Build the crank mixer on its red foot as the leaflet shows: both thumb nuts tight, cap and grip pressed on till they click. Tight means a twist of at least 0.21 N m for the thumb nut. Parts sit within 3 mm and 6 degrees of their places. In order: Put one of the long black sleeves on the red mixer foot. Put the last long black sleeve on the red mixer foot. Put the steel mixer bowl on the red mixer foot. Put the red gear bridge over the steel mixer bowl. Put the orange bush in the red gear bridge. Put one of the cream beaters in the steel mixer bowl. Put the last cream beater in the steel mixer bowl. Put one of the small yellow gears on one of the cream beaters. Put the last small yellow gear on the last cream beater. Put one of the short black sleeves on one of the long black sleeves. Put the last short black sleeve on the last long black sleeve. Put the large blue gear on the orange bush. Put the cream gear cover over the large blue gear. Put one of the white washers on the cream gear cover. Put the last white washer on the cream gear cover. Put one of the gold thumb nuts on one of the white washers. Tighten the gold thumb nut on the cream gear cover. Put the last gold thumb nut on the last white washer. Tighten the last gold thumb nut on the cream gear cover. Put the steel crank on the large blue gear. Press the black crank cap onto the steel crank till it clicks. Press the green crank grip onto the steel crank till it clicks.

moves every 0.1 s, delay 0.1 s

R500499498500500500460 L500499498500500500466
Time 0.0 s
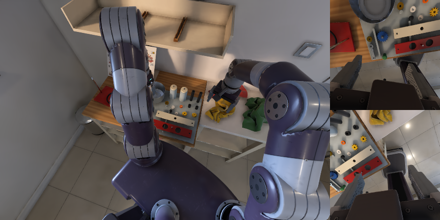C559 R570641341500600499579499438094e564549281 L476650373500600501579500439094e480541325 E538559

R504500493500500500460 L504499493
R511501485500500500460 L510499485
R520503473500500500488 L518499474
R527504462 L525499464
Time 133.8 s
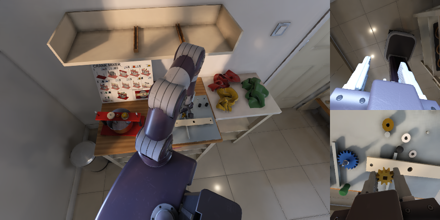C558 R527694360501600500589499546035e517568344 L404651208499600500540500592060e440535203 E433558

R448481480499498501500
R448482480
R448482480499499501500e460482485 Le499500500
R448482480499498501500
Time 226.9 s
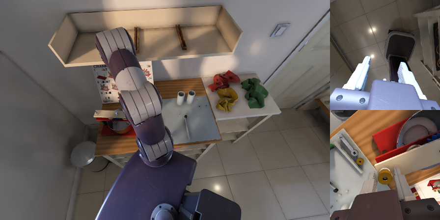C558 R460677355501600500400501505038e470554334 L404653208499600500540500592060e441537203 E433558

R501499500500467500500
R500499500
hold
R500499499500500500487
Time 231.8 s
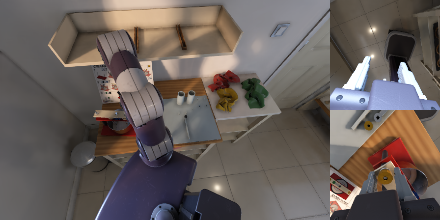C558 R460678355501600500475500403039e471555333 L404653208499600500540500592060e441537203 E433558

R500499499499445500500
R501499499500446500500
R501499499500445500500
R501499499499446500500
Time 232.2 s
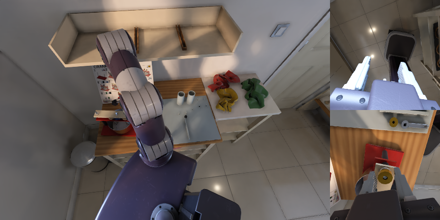C558 R460678355501600500553499415039e471555333 L404653208499600500540500592060e441537203 E433558

R500499499499445500500
R500500500500445500500
R500500500500445500500
R501499499499445500500
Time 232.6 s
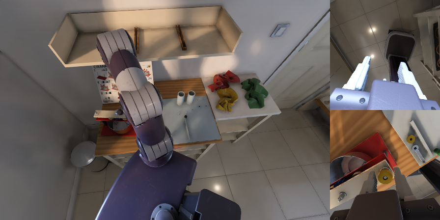C558 R460678355501600500598499481039e470555334 L404653208499600500540500592060e441537203 E433558

R501499499499445500500
R500499500500445500500
R500499500500446500500
R501499499500445500500
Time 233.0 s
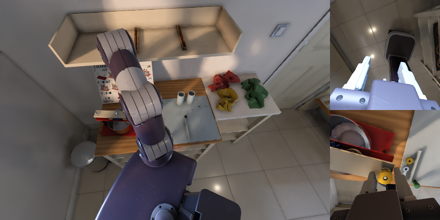C558 R460678355501600500581499558039e470555334 L404653208499600500540500592060e441537203 E433558

R501499499500445500500
R500499499500445500500
R500499499499445500500
R501500499500445500500
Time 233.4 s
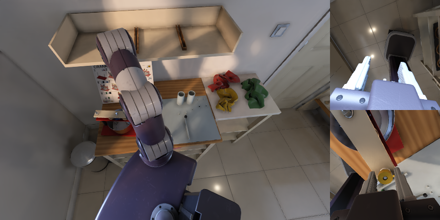C558 R460678355501600500513500599039e470555334 L404653208499600500540500592060e441537203 E433558

R501500500500445500500
R500499500500446500500
R500499499500445500500
R501499499500446500500
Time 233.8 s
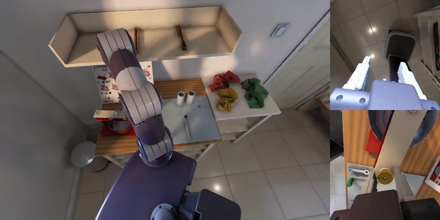C558 R460678355501600500437501577039e470555334 L404653208499600500540500592060e441537203 E433558

R501499499500445500500
R500499499500445500500
R500499499500445500500
R501499499500458500500
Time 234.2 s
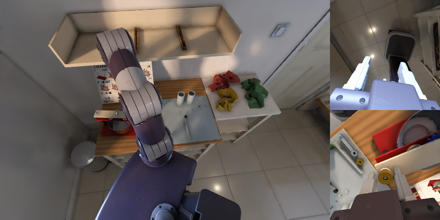C558 R460678355501600500400501506039e470555334 L404653208499600500540500592060e441537203 E433558

R501499499500480500500
hold
R500500500500500500500
R500500500500500500486
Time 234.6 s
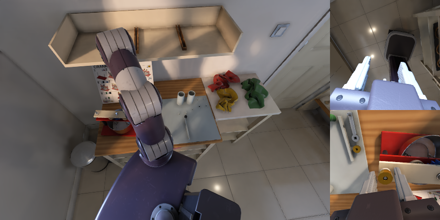C558 R460678355501600500402501478039e470555334 L404653208499600500540500592060e441537203 E433558

hold
hold
hold
R500499499500513500500
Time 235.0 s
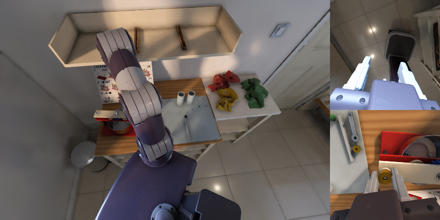C558 R460678355501600500402501478029e470555334 L404653208499600500540500592060e441537203 E433558

R500499499500534500494
R500499499500549500500
R500499499501554500500
R500499499501556500500
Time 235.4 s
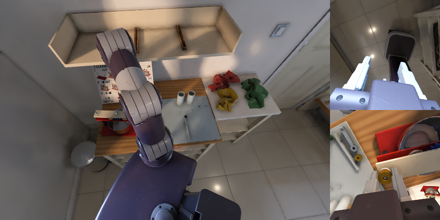C558 R460678355501600500405501530029e470555334 L404653208499600500540500592060e441537203 E433558

R500499499500555500500
R500499499500555500500
R500499499501556500500
R500499499501555500500
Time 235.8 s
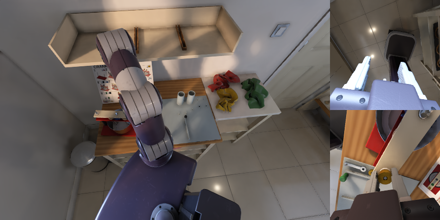C558 R460678355501600500457501590029e470555334 L404653208499600500540500592060e441537203 E433558

R500499499501555500500
R500499499500556500500
R500499499500555501500
R500499499501555500500
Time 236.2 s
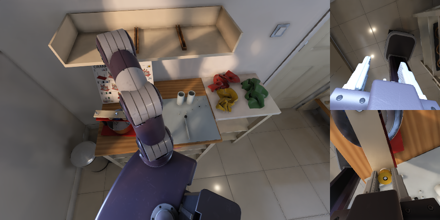C558 R460678355501600500537500593028e470555333 L404653208499600500540500592060e441537203 E433558

R500499499501555500500
R500499499500555500500
R500499499500555500500
R500498499501554500500
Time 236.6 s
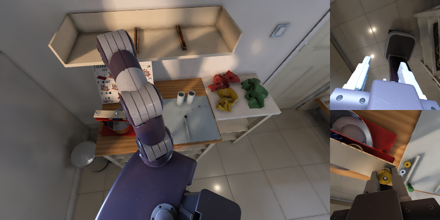C558 R460678355501600499593499537028e471555333 L404653208499600500540500592060e441537203 E433558

R500498499501555500500
R500498499501555501500
R500498499501554501500
R500498499501554500500
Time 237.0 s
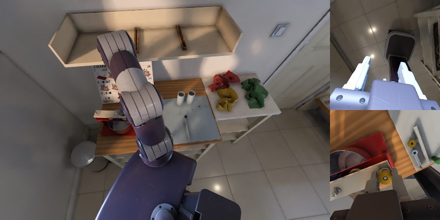C558 R460678355501600500590499457028e471556333 L404653208499600500540500592060e441537203 E433558

R500498499500555500500
R500498499500555500500
R500498499501555500500
R500498499501555500500
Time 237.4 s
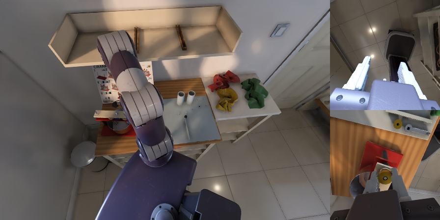C558 R460678355501600499531499405028e471556333 L404653208499600500540500592060e441537203 E433558

R500498499501555500500
R501498499501555500500
R501498499501555500500
R501498499501542500500
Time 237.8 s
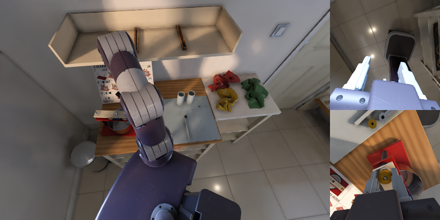C558 R460678355501600500451500413028e471556332 L404653208499600500540500592060e441537203 E433558

R501498499500521500500
hold
hold
R500498499500500500515
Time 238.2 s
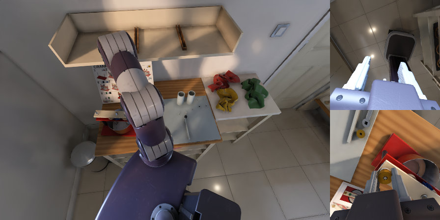C558 R460678355501600499428500430028e471556332 L404653208500600500540500592060e441537203 E433558

R500499499501500500510
hold
hold
R501500499500496500500
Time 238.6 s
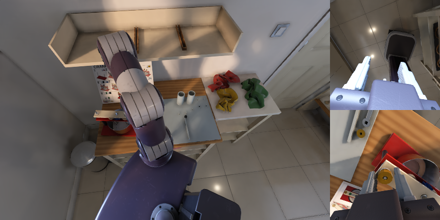C558 R460678355501600500428501430038e471556332 L404653208499600500540500592060e441537203 E433558

R501500499499477500500
R501499499499457500500
R500499500500447500500
R500499500500445500500
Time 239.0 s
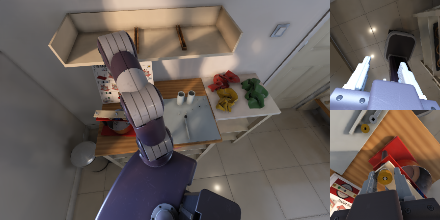C558 R460678355501600500464500407038e471556332 L404653208499600500540500592060e441537203 E433558

R500499499499445500500
R501499499499446500500
R501500499500445500500
R501500499500445500500
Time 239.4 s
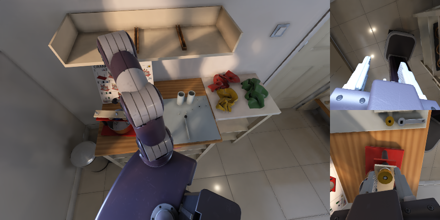C558 R460678355501600500543499410038e471556333 L404653208499600500540500592060e441537203 E433558

R500499499499445500500
R500499499499445500500
R500499499500446500500
R501499499500445500500
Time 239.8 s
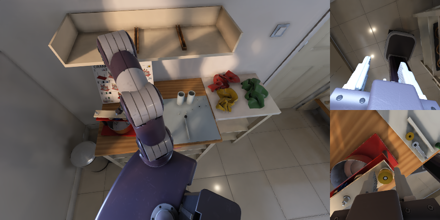C558 R460678355501600500595499470038e471556333 L404653208499600500540500592060e441537203 E433558

R501499500499445500500
R501500500499445500500
R500499499500445500500
R500499499500444500500
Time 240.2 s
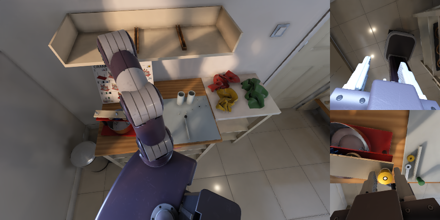C558 R460678355501600500587499549038e471556333 L404653208499600500540500592060e441537203 E433558

R500499500500445500500
R501499500500445500500
R501499499500445500500
R500499499500444500500
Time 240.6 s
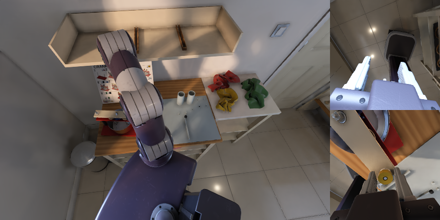C558 R460678355501600500523500597038e471555333 L404653208499600500540500592060e441537203 E433558

R500499500500445500500
R500499500500446500500
R501500499500445500500
R501500499500444500500
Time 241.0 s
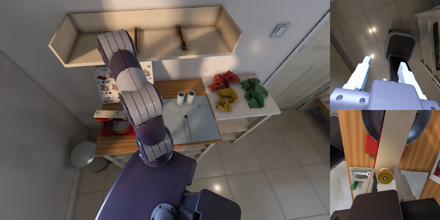C558 R460678355501600500445500584038e471555333 L404653208499600500540500592060e441537203 E433558

R501499499500445500500
R500499499500445500500
R500499499500446500500
R501499499500449500500
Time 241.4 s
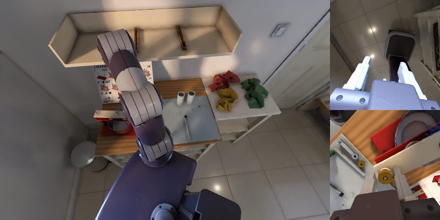C558 R460678355501600500401501517038e471555334 L404653208499600500540500592060e441537203 E433558

R501499499500468500500
R500499499500487500500
hold
R500500500500501500487
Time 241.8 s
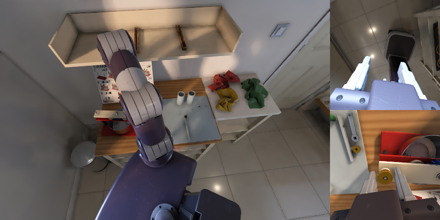C558 R460678355501600500403501477038e471555333 L404653208499600500540500592060e441537203 E433558

R501500500
hold
hold
R500499499500504500500
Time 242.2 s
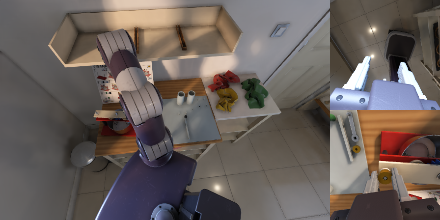C558 R460678355501600500402501478029e471555334 L404653208499600500540500592060e441537203 E433558

R500499499500522500494
R500499499500543500500
R500499499500553500500
R500499499501555500500
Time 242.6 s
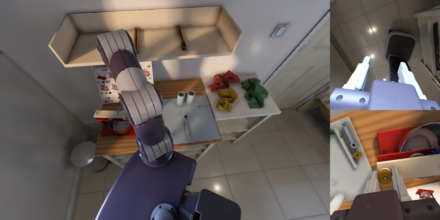C558 R460678355501600500402501520029e471555334 L404653208499600500540500592060e441537203 E433558

R500499499501555500500
R500499499500555500500
R500499499500555500500
R500499499500555500500
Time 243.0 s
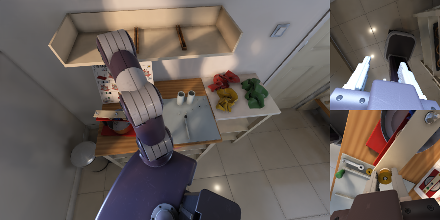C558 R460678355501600500448501585028e471555333 L404653208499600500540500592060e441537203 E433558

R501499499500555500500
R501499499500555500500
R501499499501555500500
R501499499501556500500
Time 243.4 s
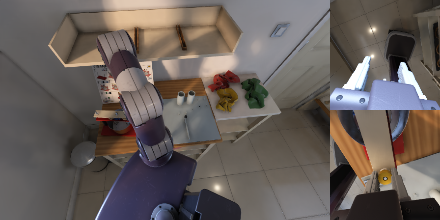C558 R460678355501600500527500596028e471556333 L404653208500600500540500592060e441537203 E433558

R501499499500555500500
R501499499500555500500
R501499499501555500500
R501499499501556500500
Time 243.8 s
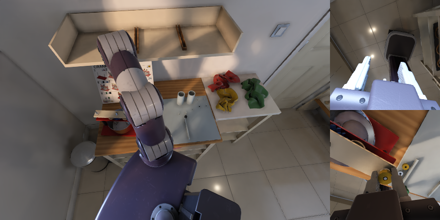C558 R460678355501600500588499547028e471556333 L404653208500600500540500592060e441537203 E433558

R500499499501555500500
R500499499500555500500
R500499499500555500500
R500499499501555500500
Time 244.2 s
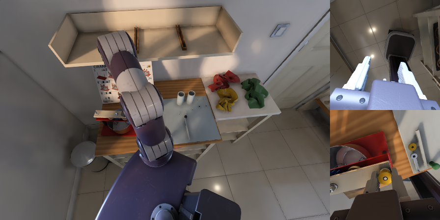C558 R460678355501600499594499467028e471556333 L404653208499600500540500592060e441537203 E433558

R500499499501556500500
R500499499501555500500
R500498499501554500500
R500498499501555500500
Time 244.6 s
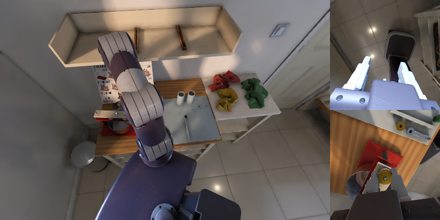C558 R460678355501600500541499409028e471556332 L404653208499600500540500592060e441537203 E433558

R500498499501556500500
R500498499501555500500
R500498499501555500500
R500498499501551500500
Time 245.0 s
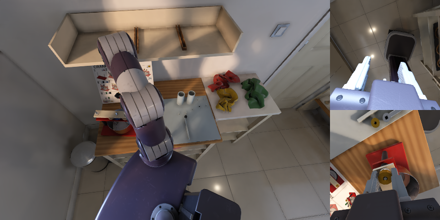C558 R460679355501600499461500408028e471556332 L404653208499600500540500592060e441537203 E433558

R500498499501532500500
R500498499501512500500
hold
hold
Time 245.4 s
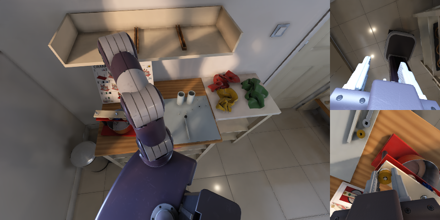C558 R460679355501600499428500430028e471556332 L404653208499600500540500592060e441537203 E433558

R500499499500500500515
R500499499500496500511
R500499499500477500500
R500500499500456500500
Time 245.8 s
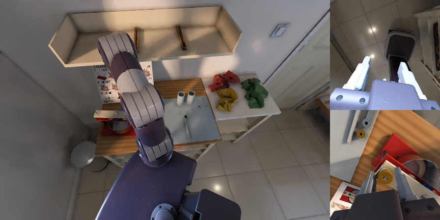C558 R460678355501600499433500426039e471556332 L404653208499600500540500592060e441537203 E433558

R501500500500447500500
R501499500500445500500
R501499499499446500500
R500499499499445500500
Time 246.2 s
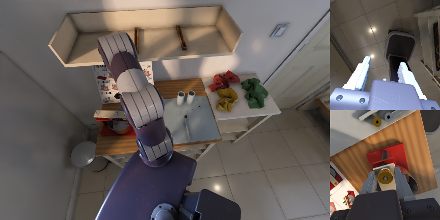C558 R460678355501600500505500400039e471556332 L404653208499600500540500592060e441537203 E433558

R500499499499445500500
R500499499500445500500
R501500499500445500500
R501499499499445500500
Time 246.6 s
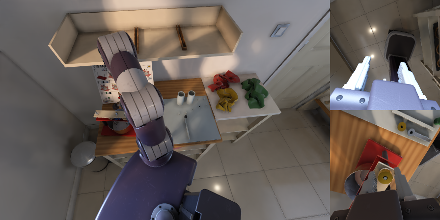C558 R460679355501600500576499435039e471556332 L404653208499600500540500592060e441537203 E433558

R501499500499445500500
R500499500499444500500
R500500499500445500500
R500500499500446500500
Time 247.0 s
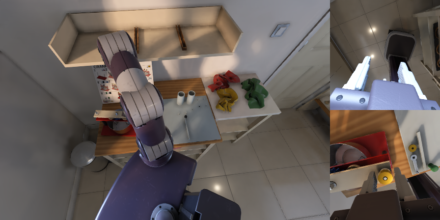C558 R460678355501600500599499511039e471556333 L404653208499600500540500592060e441537203 E433558

R501499499500445500500
R501499499499444500500
R501499499499445500500
R500499500500444500500
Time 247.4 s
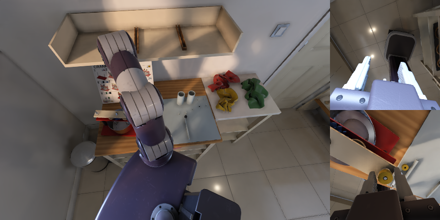C558 R460679355501600499560500580039e471556333 L404653208499600500540500592060e441537203 E433558

R500499500500445500500
R500499499500445500500
R501499499500445500500
R501499499500444500500
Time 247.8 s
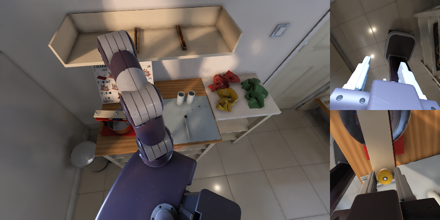C558 R460679355501600500482501598039e471556333 L404653208499600500540500592060e441537203 E433558

R501499499500445500500
R500500499500445500500
R500500500500445500500
R500499500500445500500
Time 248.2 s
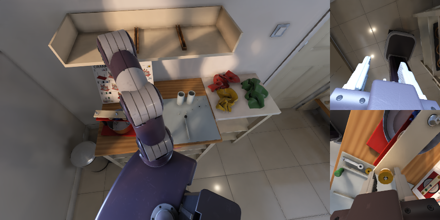C558 R460679355501600500416501554039e471556334 L404653208499600500540500592060e441537203 E433558

R501499500500445500500
R501499499500449500500
R500499499500469500500
R500499499500488500500
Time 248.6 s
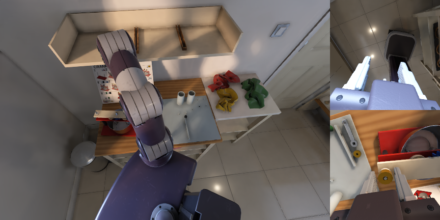C558 R460679355501600500402501481039e470556333 L404653208499600500540500592060e441537203 E433558

hold
R501499499500500500486
R501499499500501500500
hold
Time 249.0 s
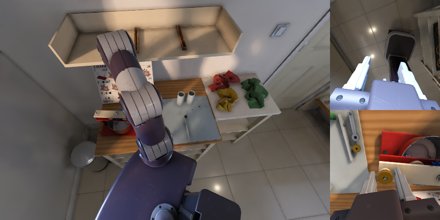C558 R460678355501600500403501476029e471555333 L404653208499600500540500592060e441537203 E433558

hold
R500499499500504500500
R500499499500523500493
R500499499500543500504
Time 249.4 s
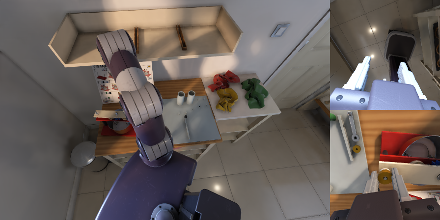C558 R460678355501600500402501483029e470556333 L404653208499600500540500592060e441537203 E433558

R500499499500553500500
R500499500501555500500
R500499500501556500500
R501499499501555500500
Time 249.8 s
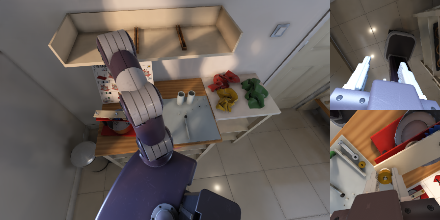C558 R460679355501600500418501557029e471556333 L404653208499600500540500592060e441537203 E433558

R501499499501555500500
R501499499500555500500
R500499499500555501500
R500499499501555500500
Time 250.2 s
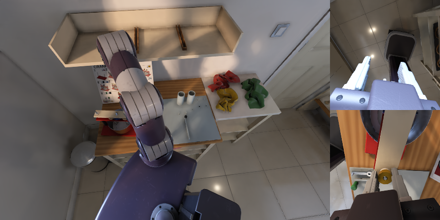C558 R460679355501600500485501599029e471556333 L404653208500600500540500592060e441537203 E433558

R501499499501554500500
R500499499500555500500
R500499499500556500500
R500499499501555500500
